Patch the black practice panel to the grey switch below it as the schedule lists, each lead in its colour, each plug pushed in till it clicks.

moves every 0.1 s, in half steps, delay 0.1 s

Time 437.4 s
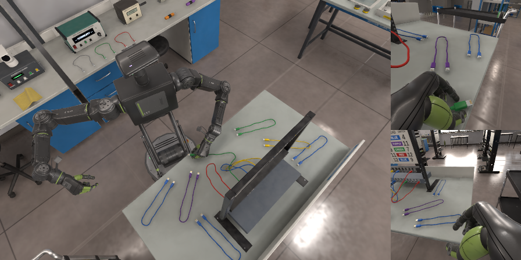C560 R360759328552577537559499419014t515526624i515567625m506544574r490540566l478539560e296727399 L479828391436577503504500600010t517471624i515435625m507456564r490457557l478459552e528781486

L506484503
L513472506t500501500i500501500m500501503r500502502l501500502
L525468510i500501500m500500506r500502504l501502503
L536472514t499502500i501500500m500500504r500503505l501502503
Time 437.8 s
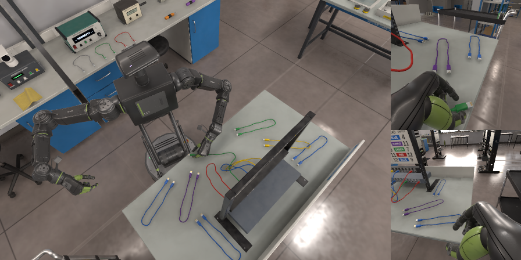C560 R360759328552577537559500419014t515526624i515567625m506544574r490540566l478539560e296727399 L482823392436577503504500600012t516472624i515434625m507456566r490459559l478460554e531777488

L536480514i500499500m499500506r500501506l501502503
L526488512m499500505l501501503
L517494507m499500505r500499503l500500502
Lr500500502l500500502
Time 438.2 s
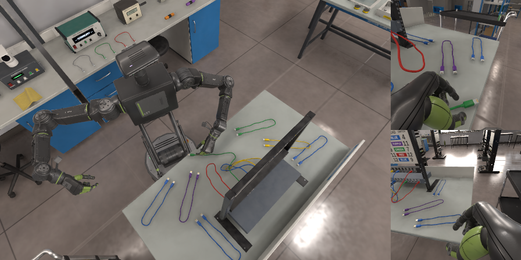C560 R360759328552577537559500419014t515526624i515567625m506544574r490540566l478539560e296727399 L487820394436577502504500600014t515473624i515433625m506456573r490460564l479462557e534772490

hold
Lm500500501l500500502
hold
L494502499
L484506496
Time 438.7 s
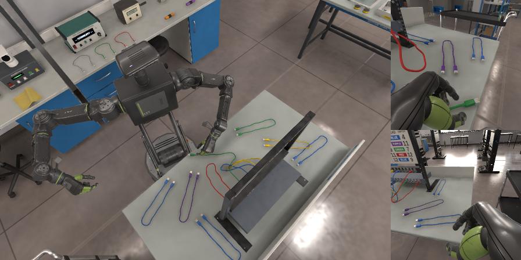C560 R360759328552577537559500419014t515526624i515567625m506544574r490540566l478539560e296727399 L487821394436577503504500600014t515473624i515433625m506457574r490460566l479461560e534773490

L471512490
L460518486
L463522488500498500500
L477524494
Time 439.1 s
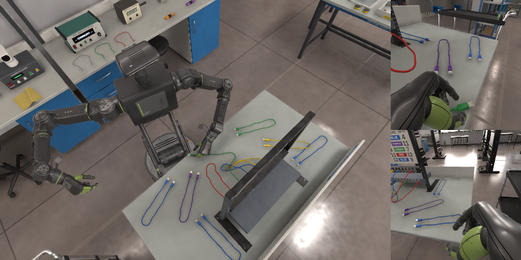C560 R360759328552577537559500419014t515526624i515567625m506544574r490540566l478539560e296727399 L480825391436577502504500600014t515473624i515433625m506457574r490460566l479461560e530779487

L492522499
L500516500
L502510500
hold
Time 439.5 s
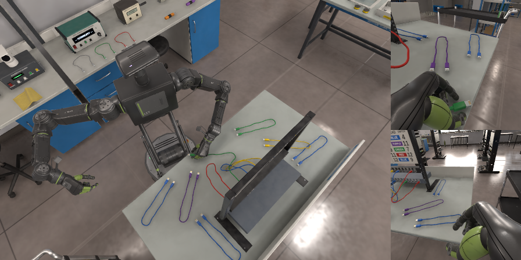C560 R360759328552577537559500419014t515526624i515567625m506544574r490540566l478539560e296727399 L478828391436576502503500600014t516473624i515433625m506457574r490460566l479461560e528781486

hold
L500498502
L502494502t499496500i500504500
L502494500
L502496500t500496500i500505500
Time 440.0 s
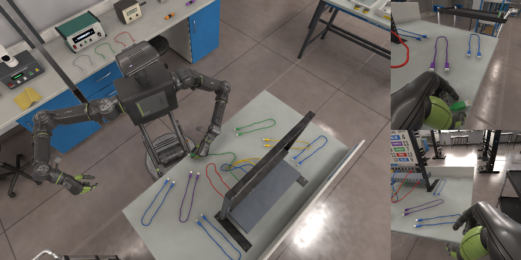C560 R360759328552577537559500419014t515526624i515567625m506544574r490540566l478539560e296727399 L478828391436577502503500600011t515472624i515434625m506457574r490460566l479461560e529780487

Lt500496500i500505500
Lt500496500i500505500
Lt500496500i501505500
Lt500496500i501505500
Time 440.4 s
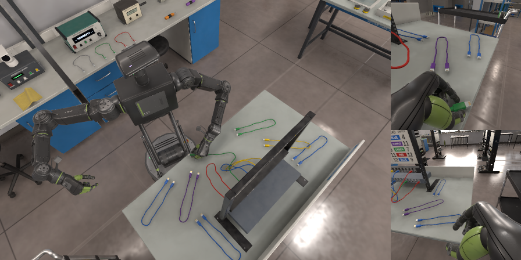C560 R360759328552577537559500419014t515526624i515567625m506544574r490540566l478539560e296727399 L478827391436577502503500600004t515467624i515440626m506457574r490460566l479461560e529780487

Lt500498499i500503499
Lt500494498i500507498m500500498r500499498l500499498
Li501507497m500500497r500500497l501500497
Lt500492498i501507498l501499497
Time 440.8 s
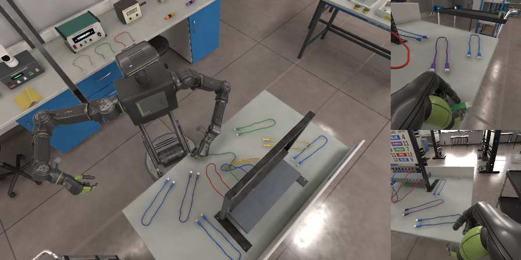C560 R360759328552577537559500419014t515526624i515567625m506544574r490540566l478539560e296727399 L478827391436577502503500600003t515467624i516442626m506456573r490460565l478461559e529780487

L502502500t501492498m500500497r500500497l501499497
L502508500m500500497r500500497
L502510500i501507498m500500497l500500498
L500512502m500500497r500500497l500500498
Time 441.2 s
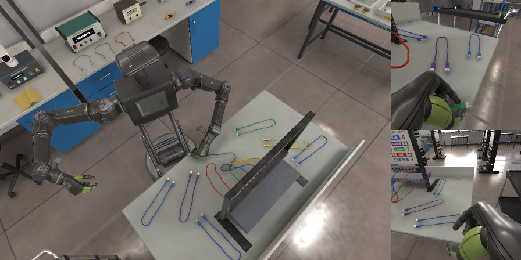C560 R360759328552577537559499419014t515526624i515567625m506544574r490540566l478539560e296727399 L478828391436576502503500600002t516467624i516442625m506456570r490460561l479460555e528781486

L500512502
Lt499492498m500500497r500499498l500499498
hold
hold
L500506502t499487496i502510496m500500499r499498499
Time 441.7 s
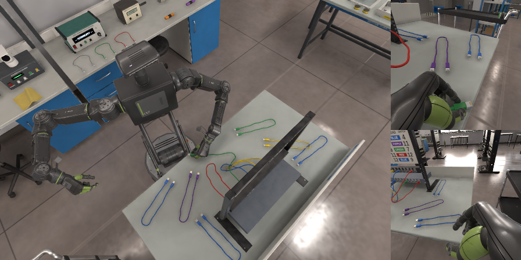C560 R360759328552577537559499419014t515526624i515567625m506544574r490540566l478539560e296727399 L478828391435576502503500600003t517467624i516443625m506456566r491459558l479459553e528781486

L500502502t499482494i503515494m500499498
L500500502r499499499l500499499
Li502516494m500499498r500499499
hold
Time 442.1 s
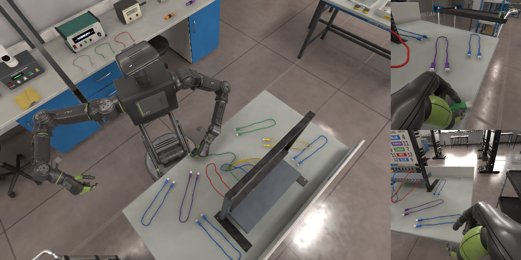C560 R360759328552577537559500419014t515526624i515567625m506544574r490540566l478539560e296727399 L478828391436577502503500600002t516466624i517442625m506455564r490458557l478458552e528781486

hold
L502492502
L502482502
L504466501500498502500
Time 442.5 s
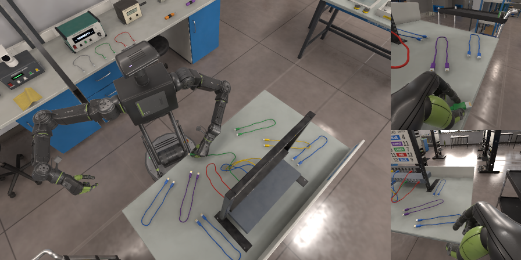C560 R360759328552577537559500419014t515526624i515567625m506544574r490540566l478539560e296727399 L478827391436577502503500600002t515466624i516442625m506455563r490457557l478458552e529780487

L508454499500494502500
L521454497500486500500
L531462497500476500500
L541470494500468500500
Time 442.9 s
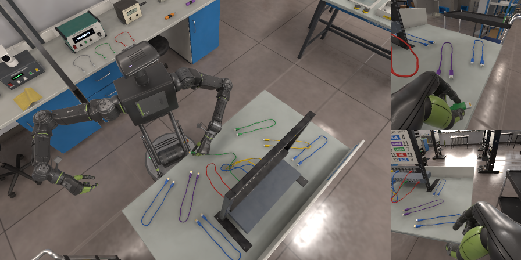C560 R360759328552577537559500419014t515526624i515567625m506544574r490540566l478539560e296727399 L482818390436576495492500600002t515466624i516442625m506455563r490457557l478458552e532775489

L548472491500464500500
L553470486500462500500
L555468484500462500500
L555466482500462500500
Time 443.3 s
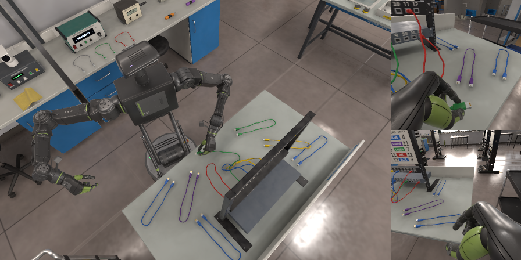C560 R360759328552577537559499419014t515526624i515567625m506544574r490540566l478539560e296727399 L493811386440577478465500594002t515466624i516442625m506455563r490457557l478458552e531774495

L555462482500460500500t503483494r500500499l500500499
L555458482500460500500
L555454482500462500500
L555454482500462500500
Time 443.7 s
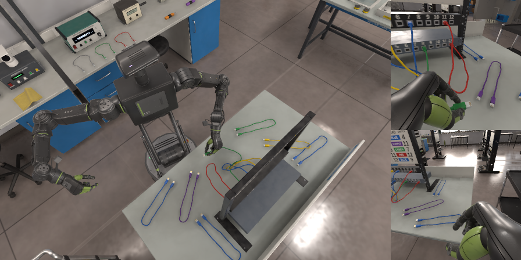C560 R360759328552577537559499419014t515526624i515567625m506544574r490540566l478539560e296727399 L505802382448577462440500580002t516465624i516442625m506455563r490457556l478458551e527778495

L555456482500462500500
L555462482500462500500
L555464482500462500500
L553466482500462500500
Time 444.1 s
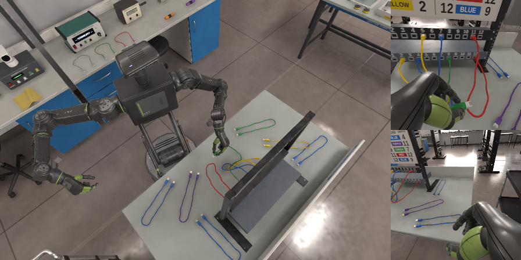C560 R360759328552577537559500419014t515526624i515567625m506544574r490540566l478539560e296727399 L517794377461576449420499560002t516465624i516442625m506455563r490457556l478458551e524784489

L553466482500462500500
L549472485500462500500
L544478490502462500500
L539482498502462498500
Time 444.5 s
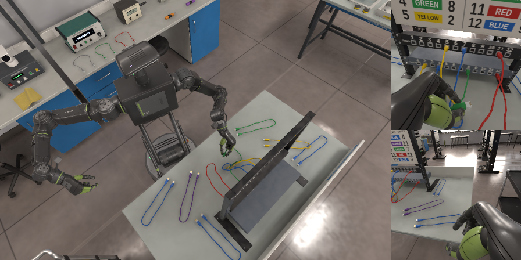C560 R360759328552577537559500419014t515526624i515567625m506544574r490540566l478539560e296727399 L528788374477577440406499534002t516465624i516442625m506455563r490457556l478458551e523789478

L534486503500462498500e496512461
L532488505500462500500
L532488503500462500500
L532490503500462500500
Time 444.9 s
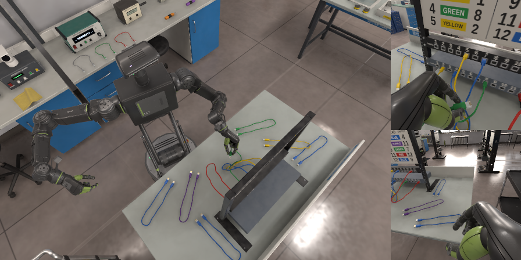C560 R360759328552577537559500419014t515526624i515567625m506544574r490540566l478539560e296727399 L536785374495577436400499506002t516465624i516442625m506455563r490457556l478458551e522791469

L534490503500462500500
L532488503500462500500
L532484503500462498500
L532482503500462498500e502492448
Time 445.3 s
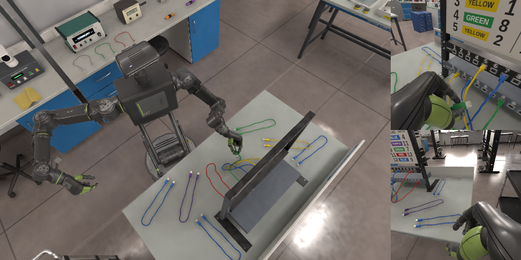C560 R360759328552577537559500419014t515526624i515567625m506544574r490540566l478539560e296727399 L544782374514577437402500478002t516465624i516442625m506455563r490457556l478458551e520793459

L534480503500462500500e504488446
L534480503500462500500
L534478501500462500500e464510428
L536478501500462500500e428524412
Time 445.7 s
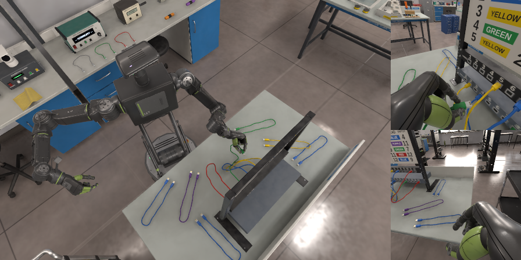C560 R360759328552577537559500419014t515526624i515567625m506544574r490540566l478539560e296727399 L551778374531577444413500451002t516465624i516442625m506455563r490457556l478458551e518792446

L533484499502464500500e430516415
L534492489502472500500e455500435
L540500478500480498500e483490455
L545512468
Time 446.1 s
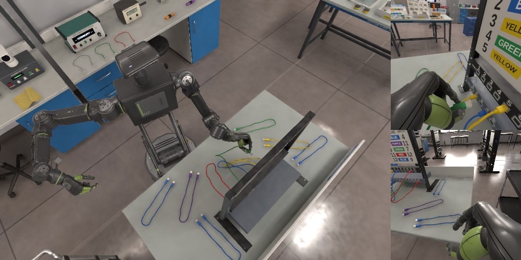C560 R360759328552577537559500419014t515526624i515567625m506544574r490540566l478539560e296727399 L559776372542577452425500434002t516465624i516442625m506455563r490457556l478458551e507793432

L544518460
L543518456500500500500
L539518457
L529512470
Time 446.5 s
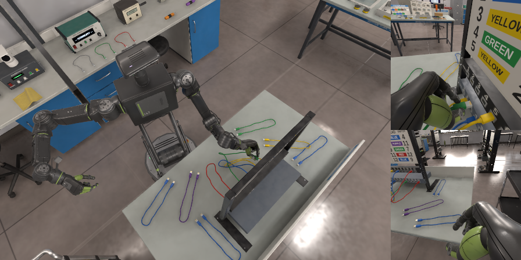C560 R360759328552577537559500419014t515526624i515567625m506544574r490540566l478539560e296727400 L568781362543577453426500433002t516465624i516442625m506455563r490457556l478458551e508789426

L519506483
L509502495t500484494
L504500501
hold
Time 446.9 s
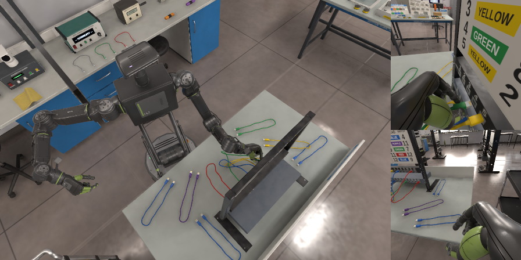C560 R360759328552577537559500419014t515526624i515567625m506544574r490540566l478539560e296727400 L571782359543577453426500433002t515465624i516442625m506455563r490457556l478458551e509788425

hold
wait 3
L501496504
hold
hold
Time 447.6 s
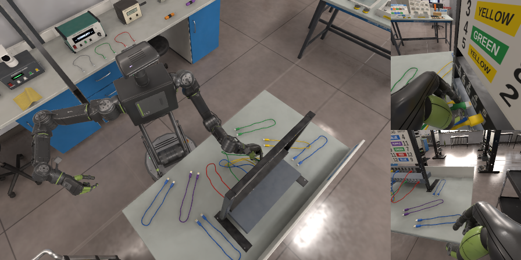C560 R360759328552577537559500419014t515526624i515567625m506544574r490540566l478539560e296727400 L571782360543577453426500433002t515465624i516442625m506455563r490457556l478458551e509788425

hold
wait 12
L502498502
L504496501t502484495i503517493
L506494499
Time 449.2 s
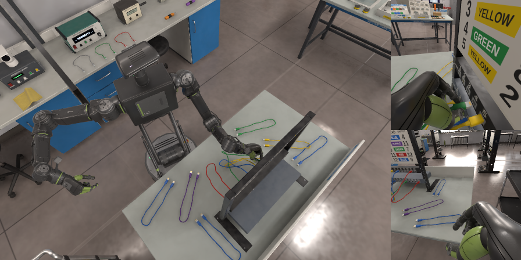C560 R360759328552577537559500419014t515526624i515567625m506544574r490540566l478539560e296727400 L571782359543577453426500433002t515465624i516442625m506455563r490457556l478458551e509788425

L506496499
hold
hold
L502498502
hold
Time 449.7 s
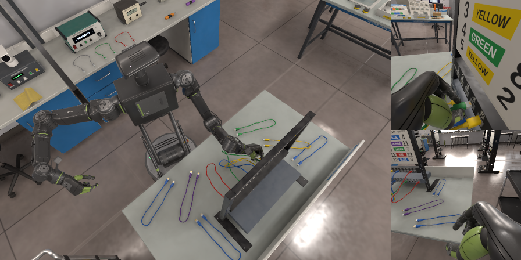C560 R360759328552577537559500419014t515526624i515567625m506544574r490540566l478539560e296727400 L572781359543577453426500433002t516466624i516443625m506455563r490457556l478458551e509788424

hold
hold
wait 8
L500500502
L500500500
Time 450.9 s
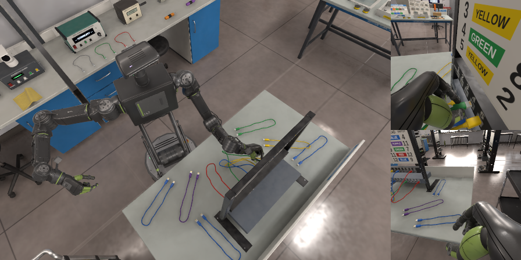C560 R360759328552577537559500419014t515526624i515567625m506544574r490540566l478539560e296727400 L572781359543577453426500433002t516466624i516443625m506455563r490457556l478458551e509788424

L502500498
L506498499
L507498497
L507498497
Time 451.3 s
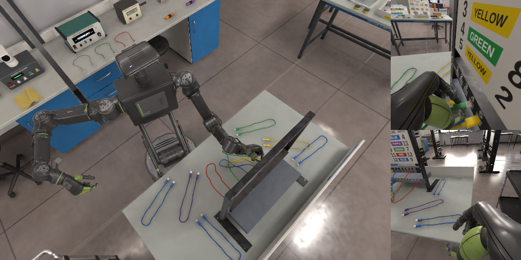C560 R360759328552577537559500419014t515526624i515567625m506544574r490540566l478539560e296727400 L572782358543577453426500433002t516466624i516443625m506455563r490457556l478458551e509787423

hold
hold
hold
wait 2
L504498499
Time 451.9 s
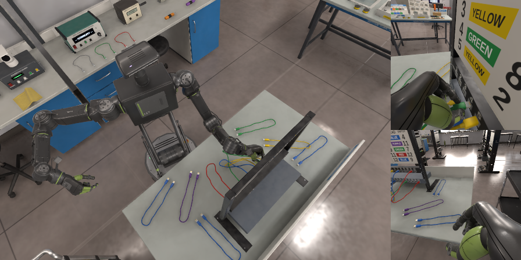C560 R360759328552577537559500419014t515526624i515567625m506544574r490540566l478539560e296727399 L573781358543577453426500433002t515466624i516443625m506455563r490457556l478458551e509787423

L505498495
L505498495
L505500493
hold
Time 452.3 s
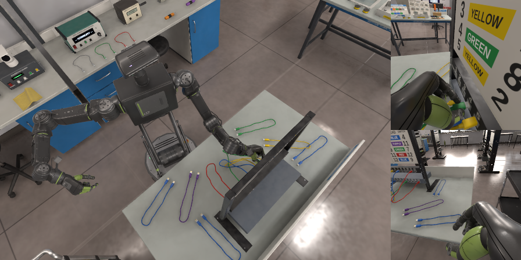C560 R360759328552577537559499419014t515526624i515567625m506544574r490540566l478539560e296727399 L573781357543577453426500433002t515466624i516442625m506455563r490457556l478458551e509786422

hold
hold
hold
L503502494t503480492i504520492
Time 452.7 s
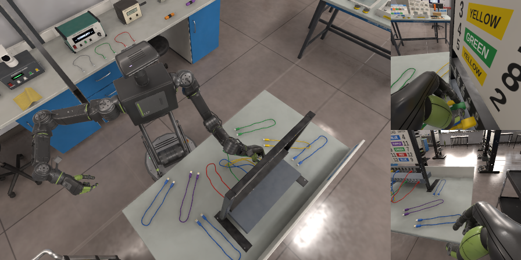C560 R360759328552577537559500419014t515526624i515567625m506544574r490540566l478539560e296727399 L573781357543577453426500433002t515465624i516442625m506455563r490457556l478458551e510786422

L503502490t505470486i506529485
L504502486t504469485i505531483
L505502483t504470486i503533482
L505502481i505532483
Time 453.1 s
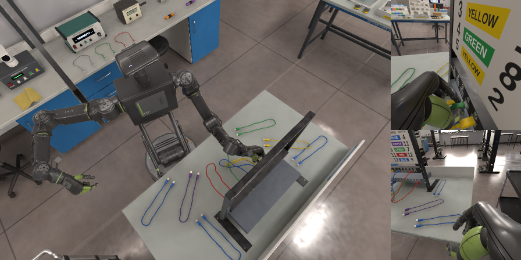C560 R360759328552577537559499419014t515526624i515567625m506544574r490540566l478539560e296727399 L573781356543577453426500433000t514463623i516441625m506455563r490457556l478458551e509785421

L508504477
L510504475
L510506475
L507506479
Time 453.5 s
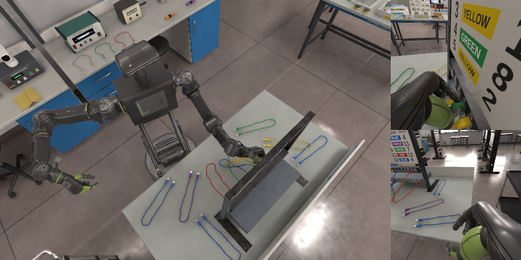C560 R360759329552577537559499419014t515526624i515567625m506544574r490540566l478539560e296727399 L574781354543577454427500432000t513463623i516440626m506455563r490457556l478458551e510784420

L507506479
hold
hold
hold
hold
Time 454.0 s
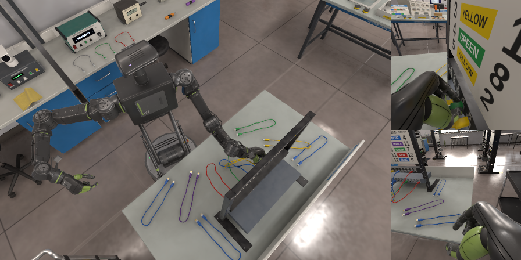C560 R360759329552577537559499419014t515526624i515567625m506544574r490540566l478539560e296727399 L574781354543577454427500432000t512462623i516440626m506455563r490457556l478458551e510784419

L506506489
L505506497
L504506503e506506515
L503504507t505471486
L503504507
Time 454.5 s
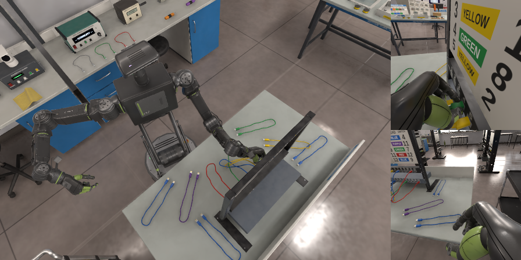C560 R360759328552577537558500419014t515526624i515567625m506544574r490540566l478539560e296727400 L574781355543577453426500433000t514463623i516440626m506455563r490457556l478458551e510785421

hold
hold
L504504503
L506504501t503477491i504526489
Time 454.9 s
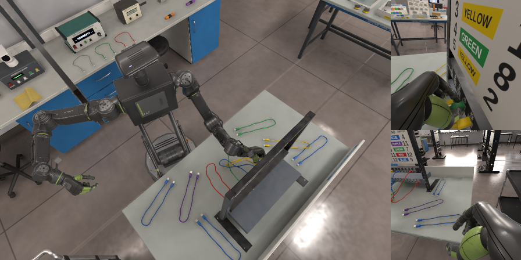C560 R360759328552577537558500419014t515526624i515567625m506544574r490540566l478539560e296727400 L574781355543577453426500433000t514463623i517441626m506455563r490457556l478458551e510785422

Lt501492497i501509497
Lt500501500i500499500
Lt500503500i500496500
Li500496500
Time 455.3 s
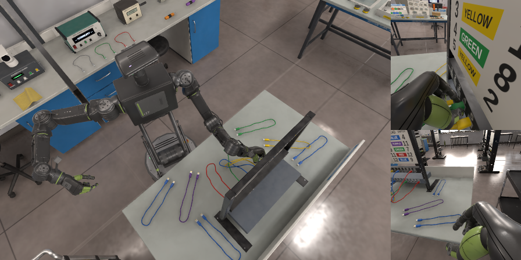C560 R360759328552577537559500419014t515526624i515567625m506544574r490540566l478539560e296727400 L574781355543577452426500433003t514465623i516440626m506455563r490457556l478458551e511785422

hold
hold
hold
L499494504t500500499
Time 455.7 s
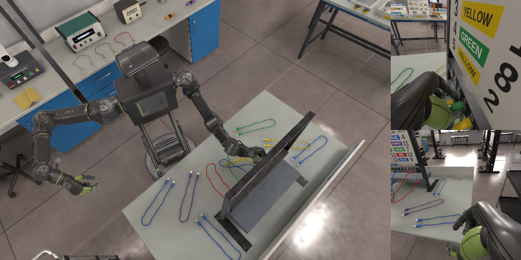C560 R360759328552577537559500419014t515526624i515567625m506544574r490540566l478539560e296727400 L575782355542577453426500433006t514467624i516436626m506455563r490457556l478458551e511785422

L497486508t501506500i500496500m500500502r500501502l500501501
L487472518t501507500i499496500m500502504r500501504l500502504
L477462529t501507501m500502507l501503504
L463458543t500503501m500501504r500501506l501501505
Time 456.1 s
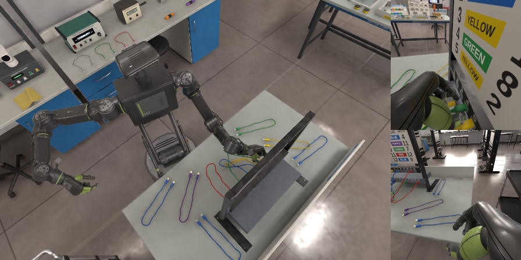C560 R360759328552577537559500419014t515526624i515567625m506544574r490540566l478539560e296727400 L572777358543577453426500433014t515473624i516433626m506456567r490458559l478460554e511785422

L451458555498500500500
L444462560m500500502r500500503l500500502
L447464559t500499500r500500502l500500502e481518507
L461474545500498500500r500500502e469516493
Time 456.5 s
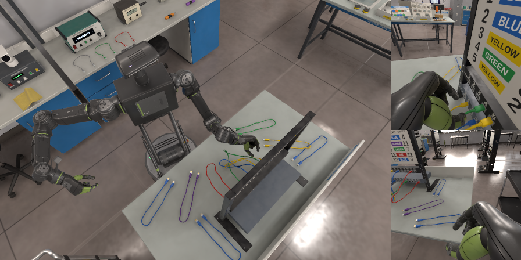C560 R360759328552577537559500419014t515526624i515567625m506544574r490540566l478539560e296727400 L561768370543576452425500434015t515474624i515432626m506457570r490459563l478461557e508789425

L477484529m500500502e466512487
L490492515m500500502l501500501e477506490
Lm500500502r500501501
Lm500500502l500500501
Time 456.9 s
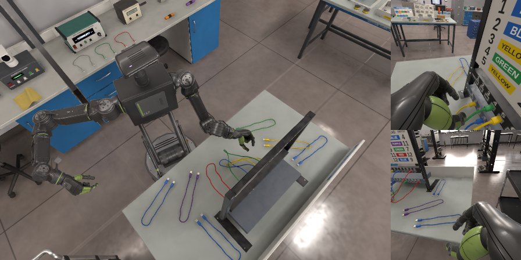C560 R360759328552577537559500419014t515526624i515567625m506544574r490540566l478539560e296727399 L557766373543576452426500433014t515474624i515432626m506457572r490459565l479461559e503791424

Ll500500501
hold
Lm500499501
R502496502500498502500
R506492501499496504500
